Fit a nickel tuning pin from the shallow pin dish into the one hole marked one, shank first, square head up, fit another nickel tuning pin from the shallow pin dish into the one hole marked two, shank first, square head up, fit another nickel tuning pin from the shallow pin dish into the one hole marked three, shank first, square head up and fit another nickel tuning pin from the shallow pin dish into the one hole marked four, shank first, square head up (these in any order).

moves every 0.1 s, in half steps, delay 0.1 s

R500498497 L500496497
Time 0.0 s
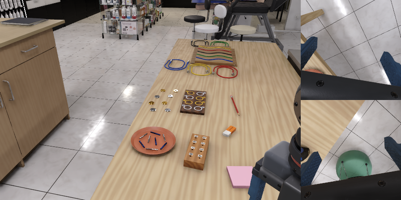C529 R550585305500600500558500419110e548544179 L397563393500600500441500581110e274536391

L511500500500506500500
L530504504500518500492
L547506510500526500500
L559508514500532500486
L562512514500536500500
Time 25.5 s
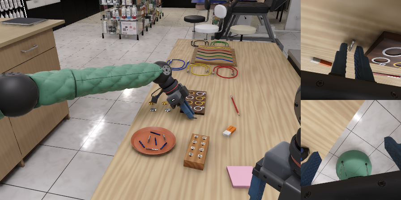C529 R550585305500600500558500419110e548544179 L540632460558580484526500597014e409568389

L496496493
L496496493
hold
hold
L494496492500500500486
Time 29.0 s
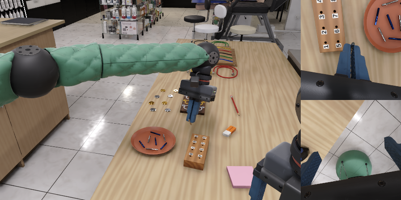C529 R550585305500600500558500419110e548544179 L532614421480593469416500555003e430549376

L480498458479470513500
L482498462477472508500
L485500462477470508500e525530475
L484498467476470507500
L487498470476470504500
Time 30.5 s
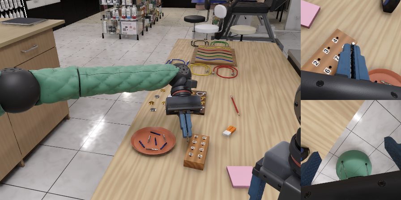C529 R550585305500600500558500419110e548544179 L527615404507560420400500490003e410565389

hold
hold
L497496497
hold
L504496490
L514498477
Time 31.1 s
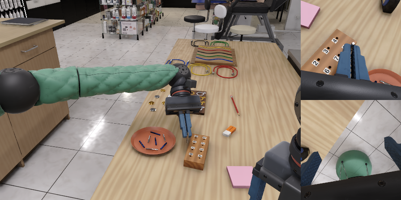C529 R550585305500600500558500419110e548544179 L527615404508559420400500490003e410565389

L524502465e554504463
L531508458
L528512463
L518520473
L509518486
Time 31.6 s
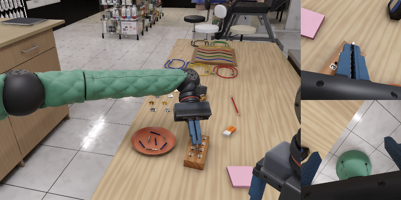C529 R550585305500600500558500419110e548544179 L535618395507560420400500491003e416566385

L501512493501498499500
L496506496
hold
hold
hold
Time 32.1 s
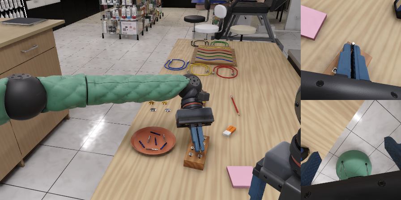C529 R550585305500600500558500419110e548544179 L536621394508560420401500490003e416568385

hold
hold
hold
L494496500
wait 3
L499498496
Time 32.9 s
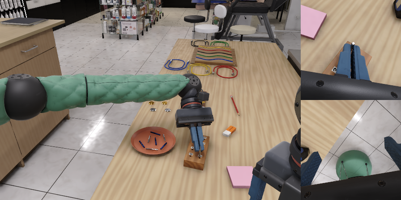C529 R550585305500600500558500419110e548544179 L535621395508560420401500490003e416568385

L499500496
hold
L497498497
L497500497
hold
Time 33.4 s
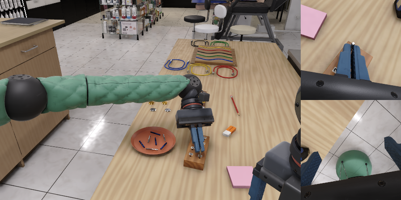C529 R550585305500600500558500419110e548544179 L536622394508560420401500490003e416568385

hold
L496498499
L496500499
L497500497
hold
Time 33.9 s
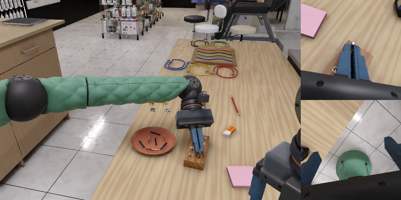C529 R550585305500600500558500419110e548544179 L536623395508560420401500490003e416568385

hold
L496500496
L496504496
L497506497
L497506497500500500510
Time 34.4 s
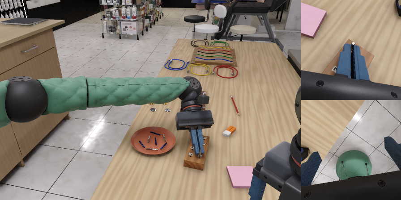C529 R550585305500600500558500419110e548544179 L536624394508560420401500490003e416569384

hold
hold
L496496499
hold
hold
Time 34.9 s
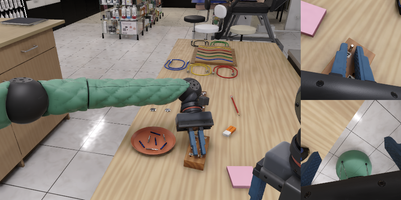C529 R550585305500600500558500419110e548544179 L536625394508560420401500490013e416569384

hold
hold
hold
hold
hold
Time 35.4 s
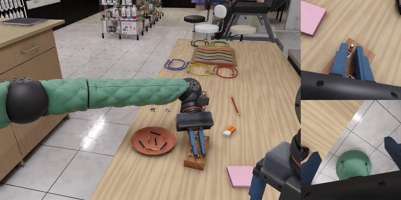C529 R550585305500600500558500419110e548544179 L536625394508560420401500490013e417570384

hold
L492482508508502503500
L484468521518504501500
L476466527527506501500
L467474530534506503500e496456510
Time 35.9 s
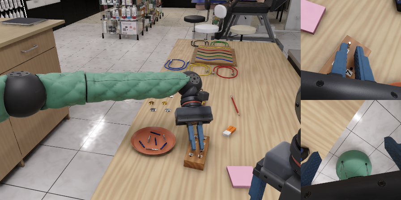C529 R550585305500600500558500419110e548544179 L533621398505569428400500493013e413564388

L462474532538506501500e487450518
L456480538538506501500
L452486537538506501500
L449488537538508501500
L446492537537508500500
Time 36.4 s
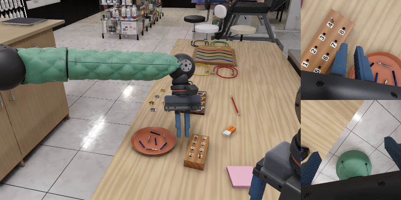C529 R550585305500600500558500419110e548545179 L521617408500590457400500499013e399550397

L445496538537506500500e466468517
L445500535537506500500
L448502532538508499500
L448508532538508499500
L452510528538506499500
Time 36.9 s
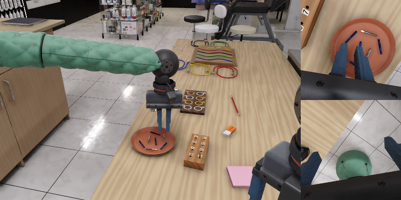C529 R550585305500600500558500419110e548545179 L507618419500600491400500506013e382540403

L456514524538506499500
L462516521537508497500e482486504
L469518517537508497500e490488501
L477520511537506497500e497498500
L484518504533506496500
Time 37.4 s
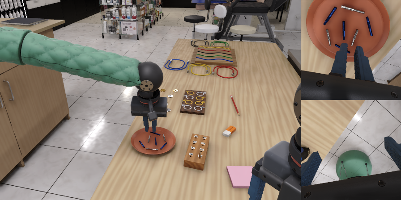C529 R550585305500600500558500419110e548545179 L497624424503596527401500512013e373535406

L492514500524504496500
L496508499513502499500
L500500497
hold
hold
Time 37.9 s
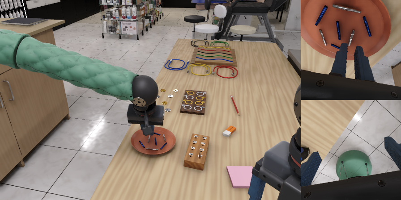C529 R550585305500600500558500419110e548545179 L496626425505593537401500514013e372535406

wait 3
L500496497
hold
hold
L500496497
hold
L499500496506500500500
L499510496514500497500
L500518497517500497500
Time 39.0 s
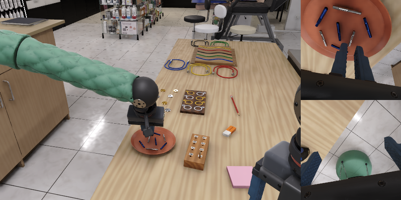C529 R550585305500600500558500419110e548545179 L497627424506591541401500514013e373535406

L500518497517500497500
L500512497514500497500
L499508496
L500504497
L499502499
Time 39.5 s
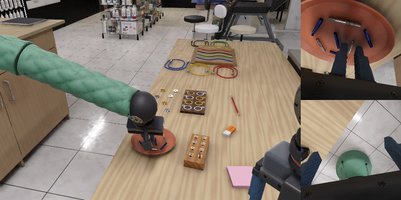C529 R550585305500600500558500419110e548545179 L497632424507587550401500514013e374537405

L499500499
L499498499500500500486
hold
hold
hold
hold
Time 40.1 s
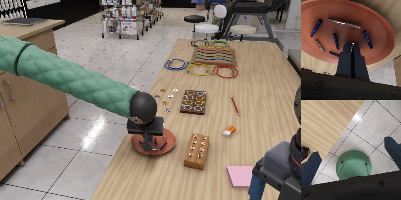C529 R550585305500600500558500419110e548545179 L497632424507587549401500514003e374537405

hold
L503480497493498501500e520496494
L504462496483496503500e520490494
L508454494473494504500
L513458493466490503500
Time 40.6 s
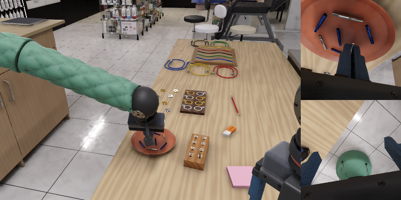C529 R550585305500600500558500419110e548545179 L498627424505591542401500512003e374535405

L520462492463490503500
L521466490463490503500
L525470489463490503500
L528472486463490500500
L530478484463490500500
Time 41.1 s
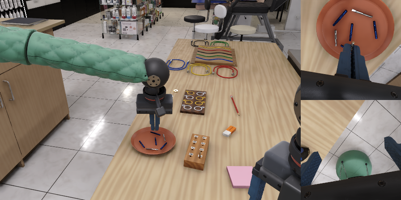C529 R550585305500600500558500419110e548545179 L504619422500600509400500502003e380537404

L531480486463490500500
L533482484465492499500e562532480
L534486483465492499500e562534477
L535486482463490497500e568538475
L533492482463490497500
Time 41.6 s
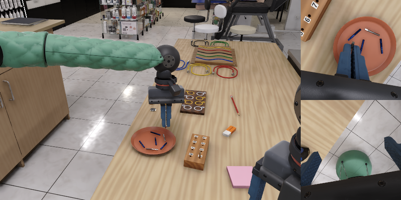C529 R550585305500600500558500419110e548545179 L513615418501596473400500493003e391544400

L533490482465490496500
L531494480465490496500
L530494482465490496500
L527498482465490493500
L523500483465490493500
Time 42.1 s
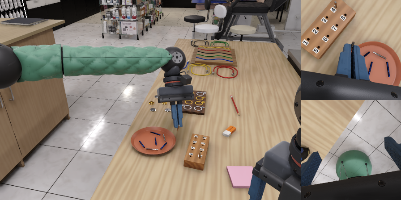C529 R550585305500600500558500419110e548544179 L523613414509581443401500484003e400555396

L520502483465490493500
L516502482463490491500
L511504483465490493500
L507502487470492493500
L503502489477494494500
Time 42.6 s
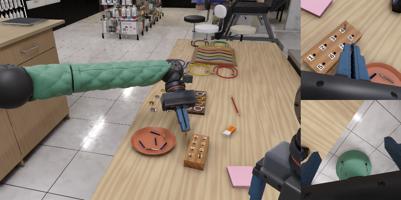C529 R550585305500600500558500419110e548544179 L528615410520557420403499475003e406567391

L500500492487496496500
hold
hold
hold
L510498484e554498472
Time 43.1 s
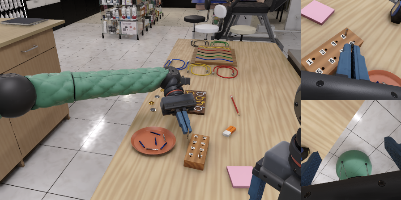C529 R550585305500600500558500419110e548544179 L528615410524550417404500473003e406569391

L524500473
L534502466
L537508466
L530514470
L514520480
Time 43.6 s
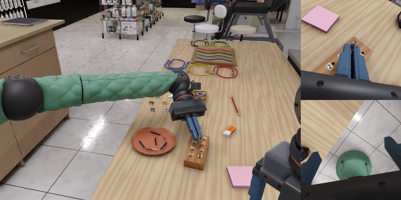C529 R550585305500600500558500419110e548545179 L537618403523550417404500473003e414570386

L503516489
L497510494
hold
hold
hold
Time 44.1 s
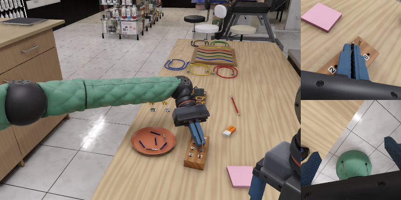C529 R550585305500600500558500419110e548545179 L538621401523550417404500473003e415571385

hold
hold
L496496499
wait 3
L496498496
hold
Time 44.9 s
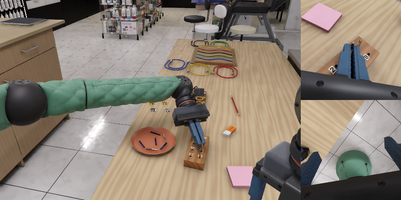C529 R550585305500600500558500419110e548545179 L538621402524550417404500473003e415571385

L496500496
hold
L496500499
hold
L496498496
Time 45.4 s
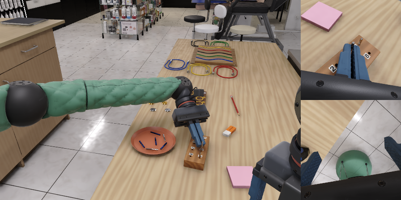C529 R550585305500600500558500419110e548545179 L538622402523550417404500473003e416572384

L496498496
L496500496
hold
L496498496
hold
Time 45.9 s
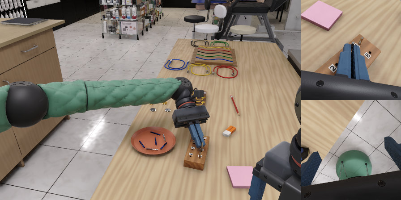C529 R550585305500600500558500419110e548545179 L538623402523550417404500473003e416572384

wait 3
L496500496
L494504497
L494506497
L496504496500500500511
hold
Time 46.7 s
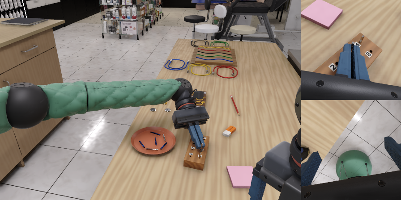C529 R550585305500600500558500419110e548545179 L538625402524550417404500473003e417573383

hold
hold
hold
hold
L489484506508502503500
L484470516518502504500
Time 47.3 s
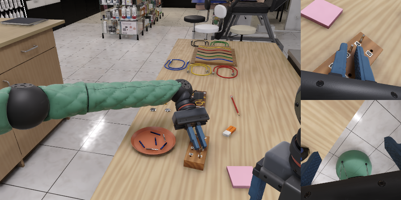C529 R550585305500600500558500419110e548545179 L538625402523550417404500473014e416572384

L480464523527502507500
L477474523534502509500e510456504
L476478524535504507500e507454504
L470480527537504509500
L469486525535504510500
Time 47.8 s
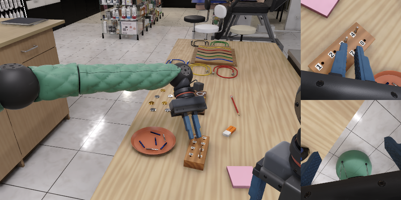C529 R550585305500600500558500419110e548545179 L533618409517573434403500476014e407558392

L467488527537504509500
L465492527537504509500
L465492527535504507500
L463496525537504509500
L465498524537504509500e499470501
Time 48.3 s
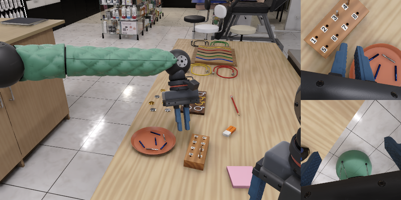C529 R550585305500600500558500419110e548545179 L524616417508592462402500479014e398547397

L466502523535504507500e497470500
L467504521535504507500
L469508520538504507500
L470510518537504506500
L475514514537504506500
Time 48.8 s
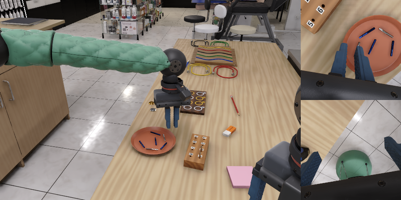C529 R550585305500600500558500419110e548545179 L515619423501600496401500483014e391537400

L479514513537502506500
L482516510537502506500e524490490
L484518507535504507500e527492487
L492516500530504504500e533500487
L496512499523502503500e530504487
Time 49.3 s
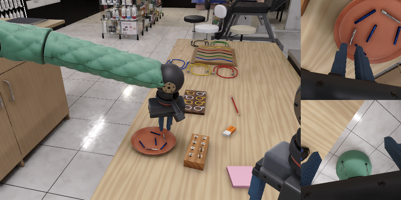C529 R550585305500600500558500419110e548545179 L510624427496595529401500486014e391532400

L499506499514502503500
hold
hold
hold
L497506497508500500500
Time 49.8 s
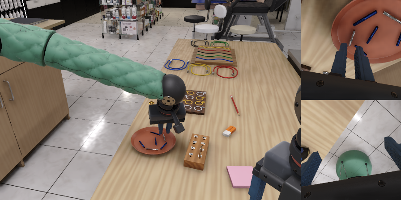C529 R550585305500600500558500419110e548545179 L510626427495593537401499487014e392531399

L500516497517500500500
L500518497518500501500
L500514497516500501500
L500510497510500501500
L497508497
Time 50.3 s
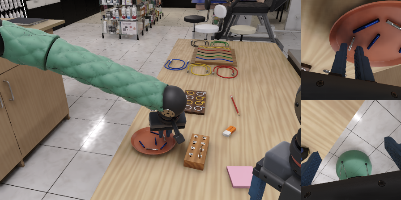C529 R550585305500600500558500419110e548545179 L510631426494587549401500487014e396532397

L496504499
L497502500
hold
L499498499500500500486
hold
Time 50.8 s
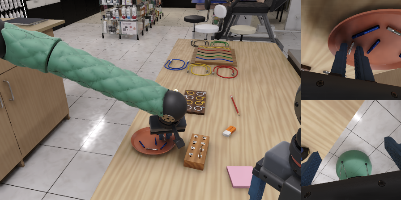C529 R550585305500600500558500419110e548545179 L510632426494587550401500487014e396533397

hold
hold
hold
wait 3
L499480499493496499500
L500464500484492499500e511500494
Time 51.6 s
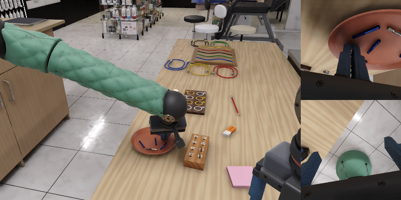C529 R550585305500600500558500419110e548545179 L510631426493588548401500486003e396532398

L503456500476490496500e506504497
L506460494470488493500e506520500
L507466496467486493500e510528499
L510468496466486491500e517528497
L511470497466486491500e516530496
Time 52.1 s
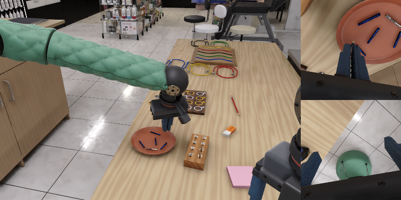C529 R550585305500600500558500419110e548545179 L512621426494598522403500475003e393533399

L513474496467486490500e520530494
L514478492467486490500
L517478492469484489500
L516482493470486487500
L517486492469486486500
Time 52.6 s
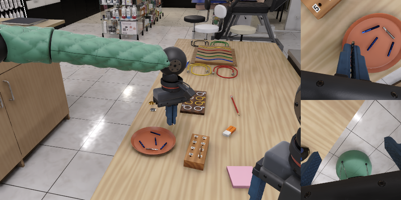C529 R550585305500600500558500419110e548545179 L517616425504600491408500461003e392539400

L517486492469486486500
L518488490469486486500
L518490490470486484500
L518494490470484482500e521540493
L518494490470484482500e517542492
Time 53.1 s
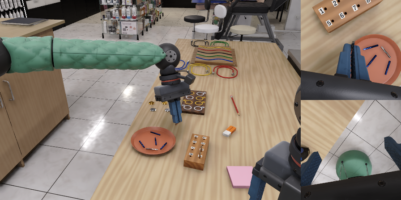C529 R550585305500600500558500419110e548545179 L522614423521591464414500449003e391547400

L518492490473486482500
L517498489473486482500
L516496490473486479500
L514500489473486479500
L514500489473486479500
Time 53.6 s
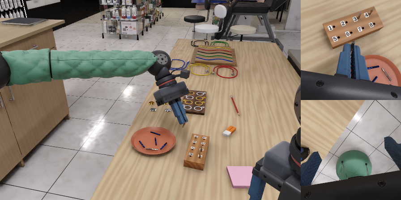C529 R550585305500600500558500419110e548545179 L527614421542573447422500438003e386558401

L513502490475486477500
L510502490476486476500e500554492
L507502490479486479500
L504500493484490484500
L500500494492496492500
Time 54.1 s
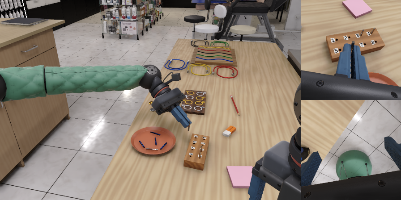C529 R550585305500600500558500419110e548545179 L530616419561552440430500429003e380570402

hold
hold
L500496497
L503496497
L517496494
L535498490
